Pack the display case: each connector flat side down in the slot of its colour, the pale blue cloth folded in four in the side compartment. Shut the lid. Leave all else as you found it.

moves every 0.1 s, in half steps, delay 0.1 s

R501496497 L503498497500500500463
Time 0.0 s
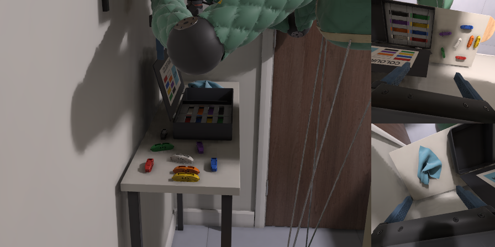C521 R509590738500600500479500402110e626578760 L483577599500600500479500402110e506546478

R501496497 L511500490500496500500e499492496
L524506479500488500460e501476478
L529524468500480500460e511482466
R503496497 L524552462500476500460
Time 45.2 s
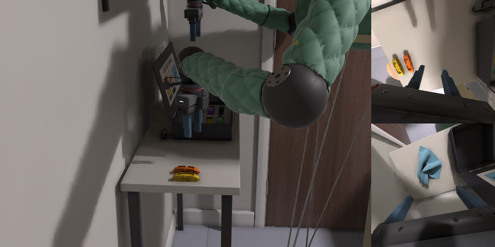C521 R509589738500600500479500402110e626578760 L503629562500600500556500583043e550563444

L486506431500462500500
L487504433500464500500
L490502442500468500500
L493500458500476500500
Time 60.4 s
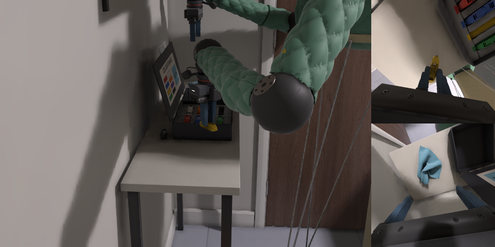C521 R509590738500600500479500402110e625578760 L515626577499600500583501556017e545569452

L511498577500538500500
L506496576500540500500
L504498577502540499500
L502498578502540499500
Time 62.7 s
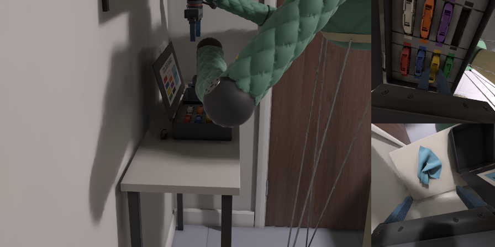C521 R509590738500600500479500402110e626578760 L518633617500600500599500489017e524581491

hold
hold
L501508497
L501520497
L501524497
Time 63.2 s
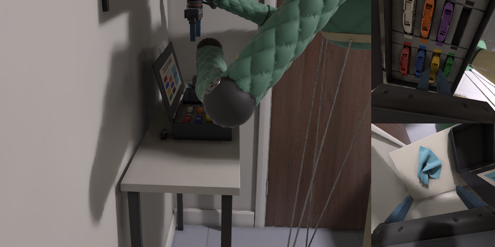C521 R509590738500600500479500402110e626578760 L517634617499600500599500489017e524581491

L501520497
L501512497
hold
hold
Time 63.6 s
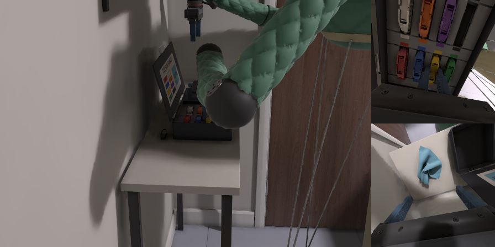C521 R509589738500600500479500402110e626578760 L517638617500600500599500489017e525581491

hold
L502500499
L503498501
L501500502
L502500499
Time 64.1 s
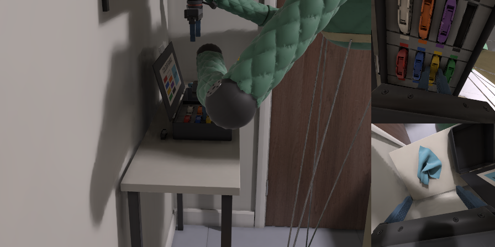C521 R509590738500600500479500402110e625578760 L517638617500600500599500489017e525582492

hold
hold
L501500497500500500515
L501500497500500500511
hold
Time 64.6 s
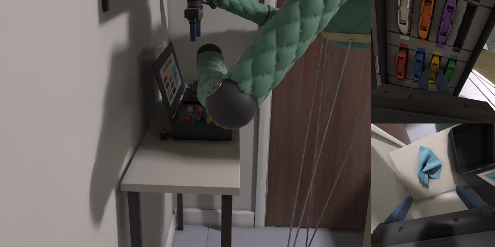C521 R509590738500600500479500402110e625578760 L517638618499600500599501489017e525582492

hold
L501486497
L499464498
L478454499
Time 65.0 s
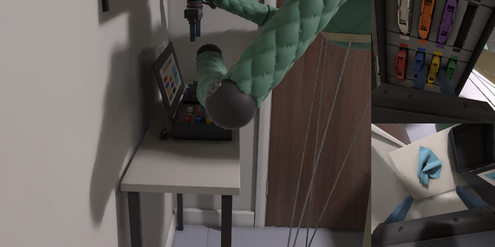C521 R509590738500600500479500402110e626578760 L517638617500600500599500489028e525582492

L441462502
L418480504
L419492506
L441504502
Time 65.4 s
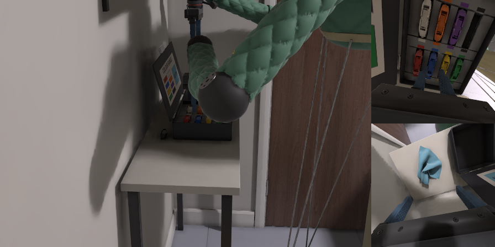C521 R509589738500600500479500402110e626578760 L507631618499600500599501489028e520577493

L466516499
L486526497
L497530499
L501524497
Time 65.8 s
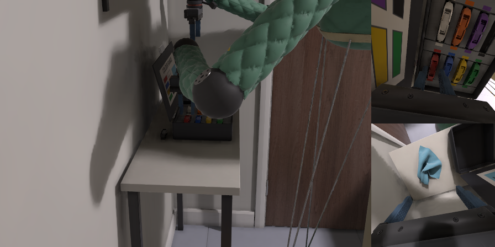C521 R509590738500600500479500402110e626578760 L499634619500600500599500489028e519576494

L501512497
hold
hold
L501498497500500500472
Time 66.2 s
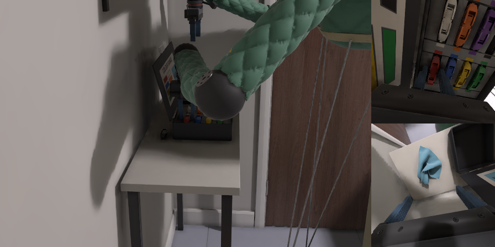C521 R509590738500600500479500402110e626578760 L498638619500600500599500489028e519577495

hold
hold
hold
hold
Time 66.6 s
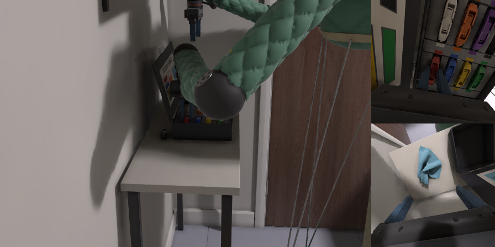C521 R509590738500600500479500402110e626578760 L498638619500600500599500489017e519577495

hold
L502498499
L503498501
L503500503
hold
L502502499
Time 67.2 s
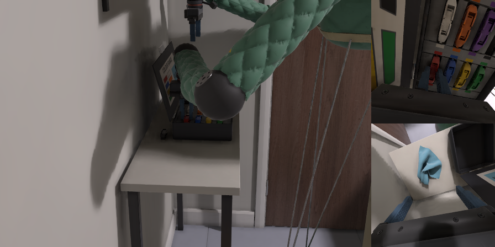C521 R509590738500600500479500402110e626578760 L498638620500600500599500489017e519577495

hold
hold
L501500497500500500515
L501500497500500500511
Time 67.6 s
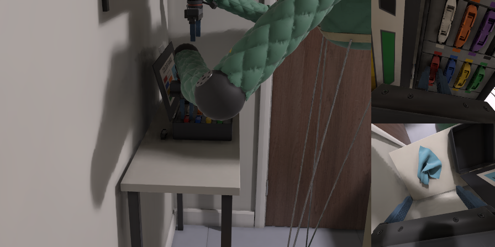C521 R509590738500600500479500402110e626578760 L499638620500600500599500489017e519578495

hold
hold
L502494499
L503474497
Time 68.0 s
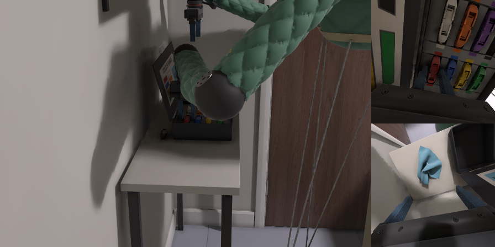C521 R509590739500600500479500402110e626578760 L498638620500600500599500489028e519578495

L502454495
L498440484506500500500
L496442470515500499500
L494462453525498498500
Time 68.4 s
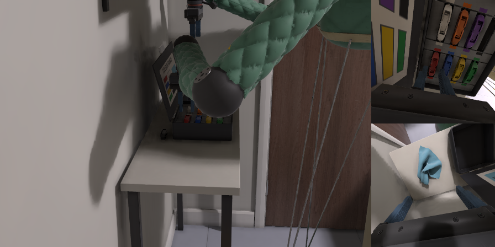C521 R509590739500600500479500402110e626578760 L498629618500600503599501489028e518575493

L493484445533498497500
L493496439537498497500
L493496439539500497500
L489498440539500497500
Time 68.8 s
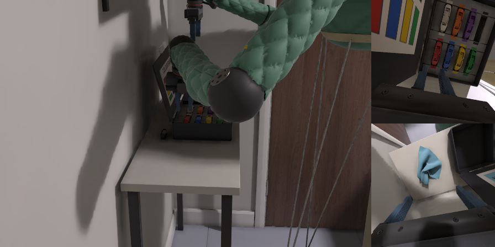C521 R509589738500600500479500402110e626578760 L496626607502597525599501490028e526571474

L487500447539498497500
L481504452538498495500
L474508458537500495500
L457514469537500497500
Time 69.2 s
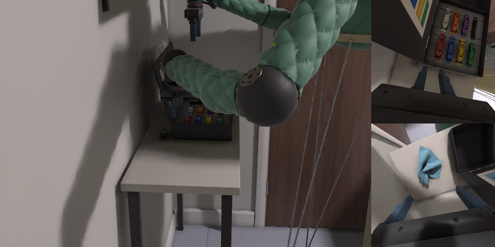C521 R509589738500600500479500402110e626578760 L493626597505587550600500491028e539566455

L445522477538500499500
L438526488537498497500
L448526502533498499506
L464528517523500498500
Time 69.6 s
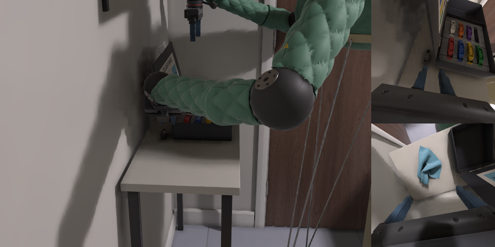C521 R509589738500600500479500402110e626578760 L481631593507571570600500491028e545566450

L482524526513500500500
L495514521
L501506508
hold
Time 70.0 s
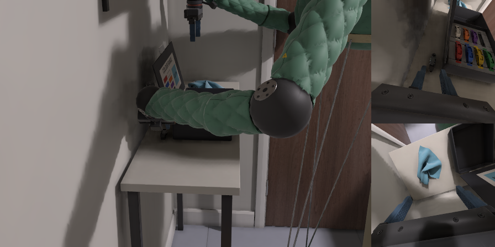C521 R509590738500600500479500402110e626578760 L477636597507565576600500491034e546572455

hold
hold
hold
L502512516503500501492
L502526535
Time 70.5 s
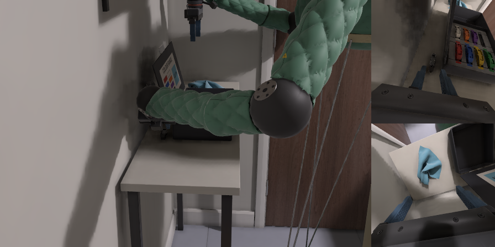C521 R509589738500600500479500402110e626578760 L477636597507565576600500491034e546572455

L505532543
L502528540
L504528535
L504522528
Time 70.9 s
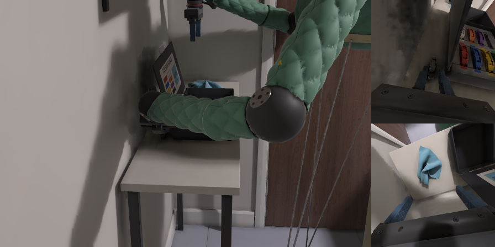C521 R509590738500600500479500402110e626578760 L478641604507564577600500491026e544578462

L503512514
hold
hold
L503498497500500500474
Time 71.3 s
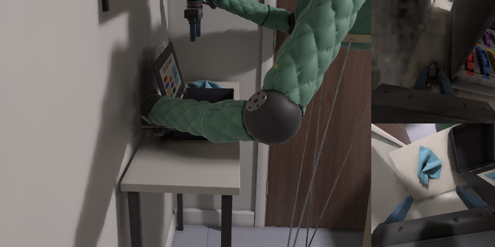C521 R509590738500600500479500402110e626578760 L478646610507564577600500491026e544580466

L502498499
hold
hold
L502496495
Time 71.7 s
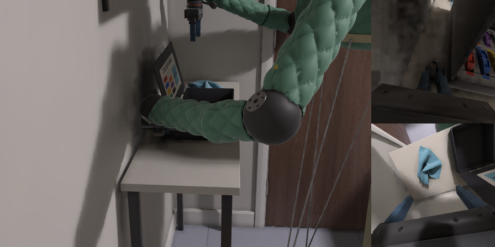C521 R509590738500600500479500402110e626578760 L478646610507564577600500491017e544581466

L501486485
L501476472
L499470467
L500470464
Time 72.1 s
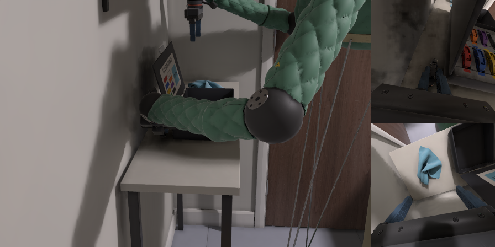C521 R509590738500600500479500402110e626578760 L478643606507564577600500491017e544579463

L499472467
L501476472
L500484483
hold
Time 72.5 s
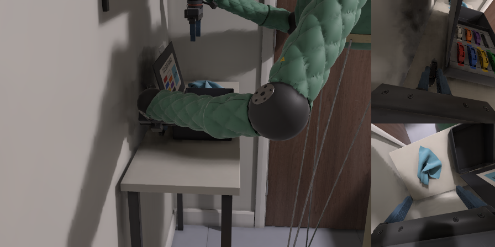C521 R509589738500600500479500402110e626578760 L477638600507564577600500491017e545575458

hold
hold
L500484481
L498468458
L495450434
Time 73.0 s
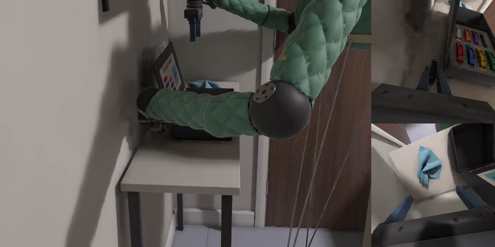C521 R509590738500600500479500402110e626578760 L477637599507564577600500491017e546574456

L504442427
L539450448
L580466486
L601482526
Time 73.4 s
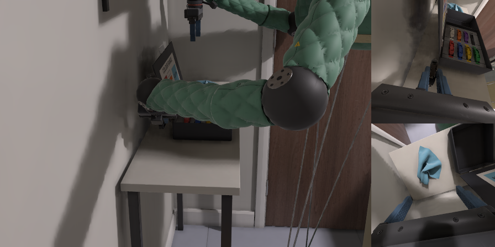C521 R509589738500600500479500402110e626578760 L481626586506564577600500491017e550564445

L596488549500502500500
L585492571
L573496584
L564498590
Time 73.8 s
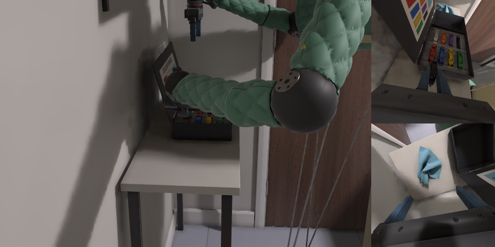C521 R509589738500600500479500402110e626578760 L500624597507564576600500490017e553565444

L563498592500502500500
L563496592
L562496590500502500500
L564498590
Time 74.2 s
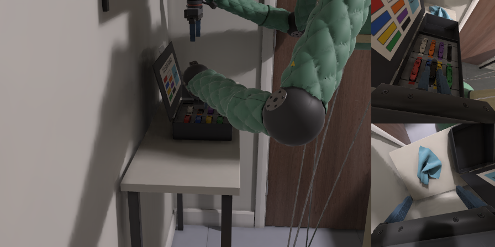C521 R509590738500600500479500402110e625578760 L512624616508564576599500490017e552576454

L562498590
L554498580
L547500566500502500500
L536504549
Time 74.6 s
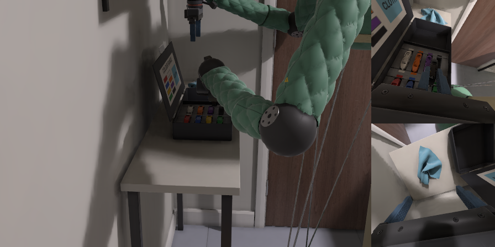C521 R509590739500600500479500402110e626578760 L524625634508564576599500489017e553589468

L525506534
L516512522
L514516516
L510522511
